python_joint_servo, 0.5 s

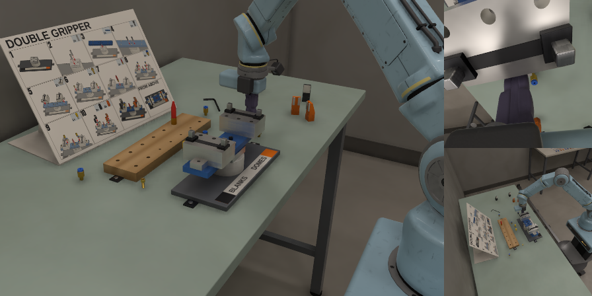R joints 34 46 -2 88 -12 53 -137, 532 -328 102, 0 0 -100, 100 -5 0, 0. Torso joints 576. Base. Camera 94 651 549, 41 -79 -45, -88 -47 2
arm.servo_j([0.590, 0.802, -0.029, 1.545, -0.212, 0.926, -2.398])
arm.gripper.move(0.000)
torso.move(0.576)
base.move(0.000, 0.000, 0.000)

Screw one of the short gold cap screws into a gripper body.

arm.servo_j([0.527, 0.803, -0.126, 1.555, -0.115, 0.924, -2.075])
torso.move(0.575)
